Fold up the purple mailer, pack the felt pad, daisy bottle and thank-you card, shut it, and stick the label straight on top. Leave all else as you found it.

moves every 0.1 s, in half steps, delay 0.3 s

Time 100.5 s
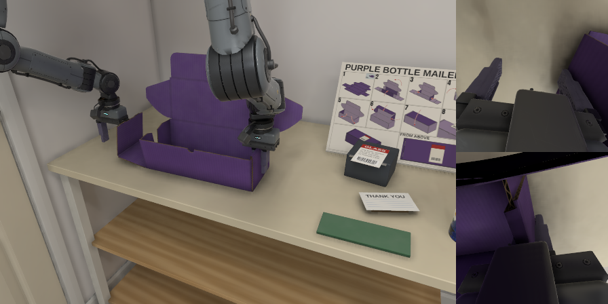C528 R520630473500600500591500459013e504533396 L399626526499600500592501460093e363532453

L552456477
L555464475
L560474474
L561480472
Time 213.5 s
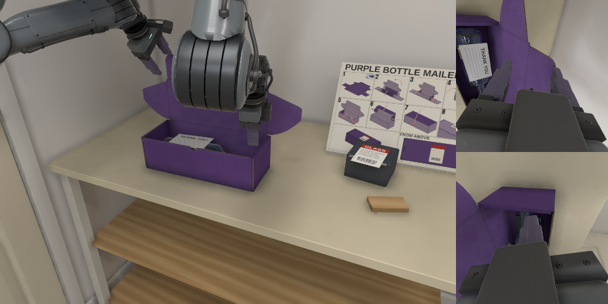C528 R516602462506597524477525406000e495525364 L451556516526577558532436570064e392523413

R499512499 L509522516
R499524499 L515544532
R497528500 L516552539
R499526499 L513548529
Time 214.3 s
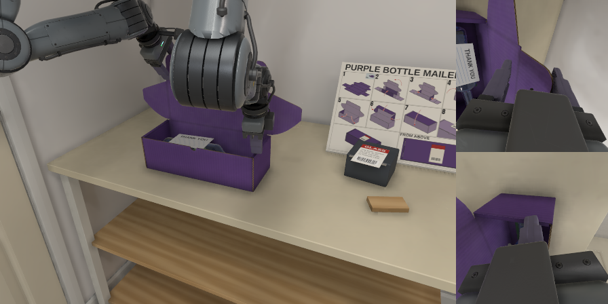C528 R516608462506597525477526406000e494525365 L455566523526577559531436570064e390526418

L484514464500500500460
L494508487499500501460
L500506497
L499506499500500500460
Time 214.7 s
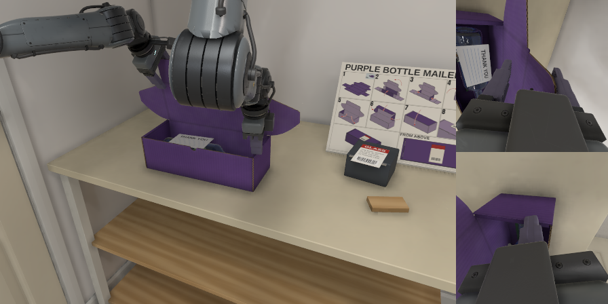C528 R516608462506596526477526406000e494525365 L449570512526576559531435570064e381520410

L499506499500500500460
hold
L499504499
L500502503503500500500
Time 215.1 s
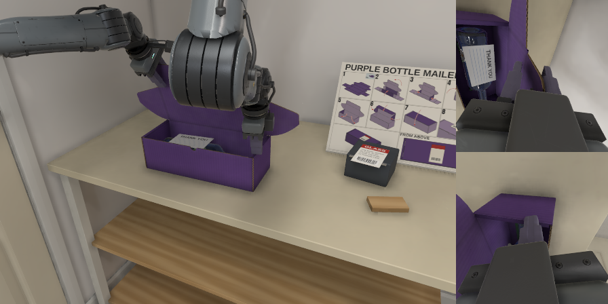C528 R516608462506597526477526406000e494525365 L449571512526576559531435570024e381520410

L505500512516500494500
L506500516531500486500
L505502514536500484500
L505504514536500484500
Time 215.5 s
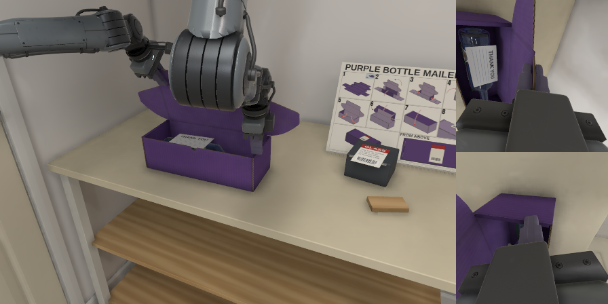C528 R516608462506596526477526406000e494525365 L450572512526576559531435570006e380520411

L505504512535500485500
L502506509535500485500
L501506507535500485500
L500506506535500485500
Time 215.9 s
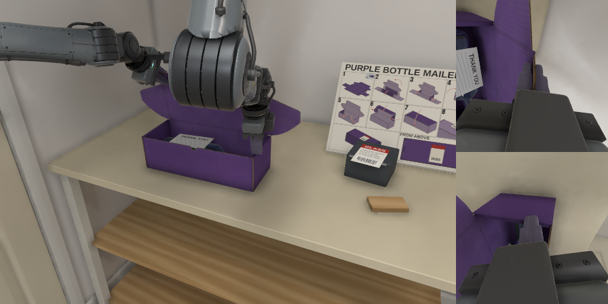C528 R516608462506596526477526406000e494525365 L451572515534555576522416550006e372517411

L500506506533500486500
L500506506533500486500
L500506506533500486500
L500506503533500486500
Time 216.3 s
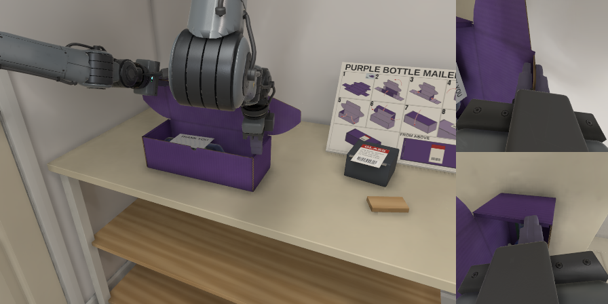C528 R516608462506596526477526406000e494525365 L451573515539529587511404526006e371518413

L500506503533500486500
L498506504533500486500
L498506504533500486500
L498506504533498486500
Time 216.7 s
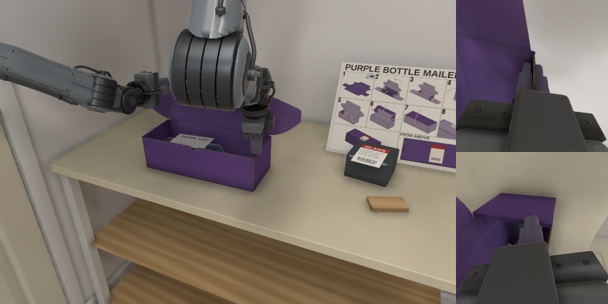C528 R516608462506596526477526406000e494525365 L451574516541501591500400501006e376522417

L498506504533498486500
R501506499 L497506505533498486500
L497506505533498486500
L497504505528498489500
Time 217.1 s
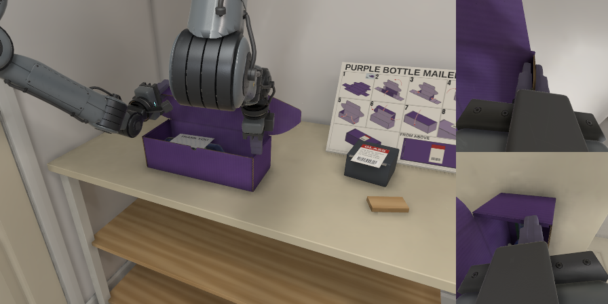C528 R516608462506596526477526406000e494525365 L452575516540473588488404476006e386528424

L498502504504498499500
L496498501481498512500
L495498497471498515500
L495496497469498517500e437480465
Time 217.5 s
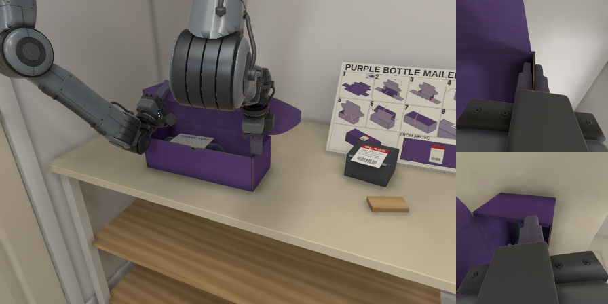C528 R516608462506597526477526406000e494525365 L452576517536452580480412456006e395531431

L496496498468498515500
L496498498468500515500
L496498498469500517500
L496498498469500517500
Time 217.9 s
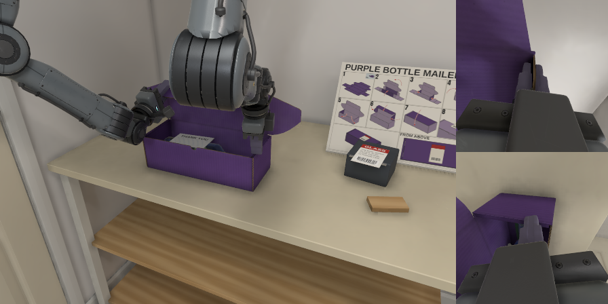C528 R516608462506596526477526406000e494525365 L452575516540476589490403478006e382526422

L496498498468500515500
L497498497468500515540
L497498497477500513540
L497500500484500509540
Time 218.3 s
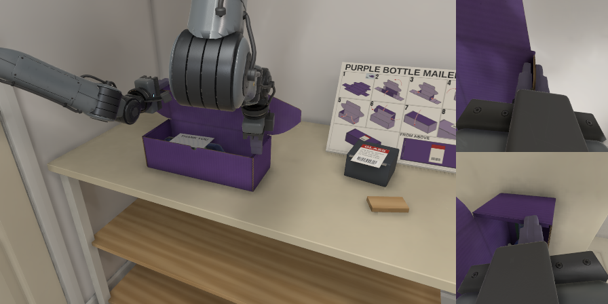C528 R516608462506596526477526406000e494525365 L452574516541503591501400503006e373521417

L499500501485500508540
L501498501484500506540
L501498501484500506536e493498501
R500506497 L500496500485500508500
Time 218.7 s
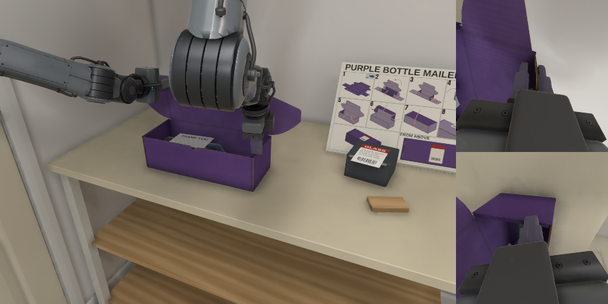C528 R516608462506596526477526406000e494525365 L451573516540523589509403521029e371519415

L500496500485500508500
L500498500487500506500
L501500501493500504500
L500500500
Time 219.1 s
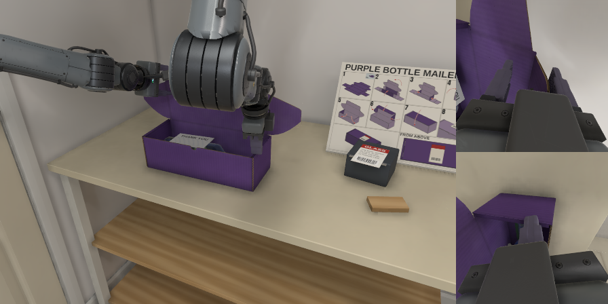C528 R516608462506596526477526406000e494525365 L451573517538535585514406532072e370519414

hold
hold
hold
R519482485 L482482462
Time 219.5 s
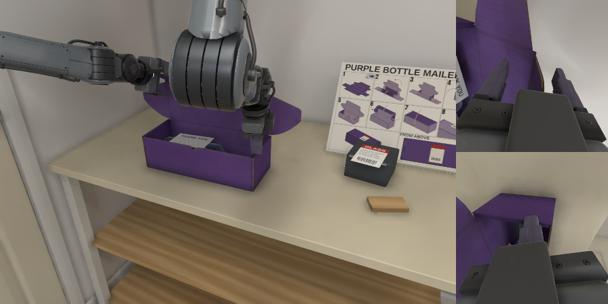C528 R516608462506596526477526406000e494525365 L452572517537540584517408537072e370519414

R541462477 L464466427499500501460
R557462468 L453478435491500508460
R568470471499502499500 L449494473488498513460
R568476477496504496500e491500505 L449514506483498520500
R563478484492506491500e530506497 L446530524477498526500
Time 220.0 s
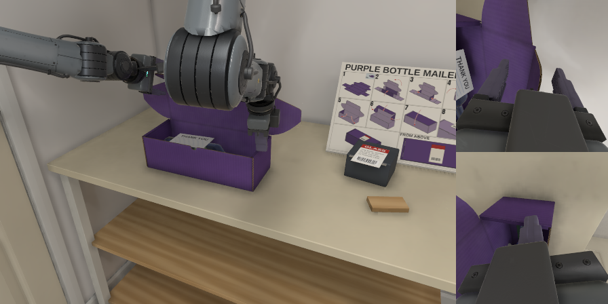C528 R522603459506597525477526406000e490523363 L446568506537543583518409539072e363510406

R557480495487508485500e586508485 L447534534476496527500
R548482503484510482500e637506482 L447534537476496527500
R544482504483512481500e666502496 L446534535474496528460
R542482505480512480500 L446534535474498528460
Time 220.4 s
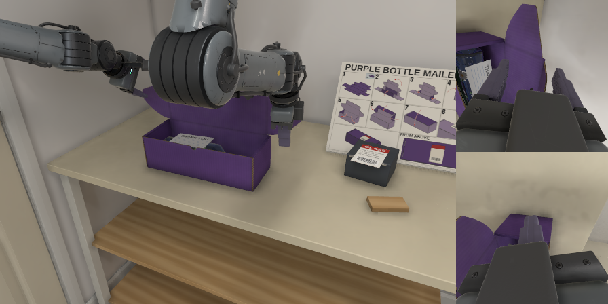C528 R537598455512597521475523406000e497524362 L434572508527559576531420551072e361510408

R539482508480512480500 L446534535476498527460
R539484511480512480500 L444532534476496527500e519536545
R536486513483510483500 L450530531474496528500e524540554
R529488520485508489500 L457528533474498528500
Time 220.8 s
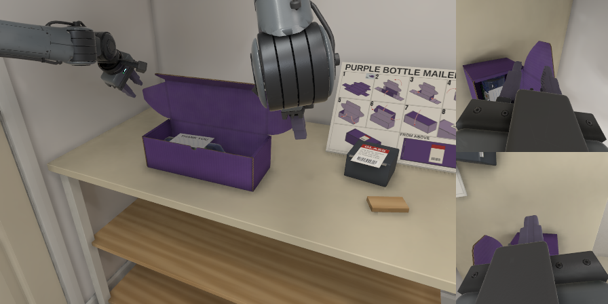C528 R546593456528596505469514406000e533523367 L422580516511577563545440566032e364517415

R520492528493500504500 L467526532476498524500
R512496535499490520500 L477522534473500518500
R507500532503486527500 L491516532468504507500
R505502536504486526500 L505512536466506495500
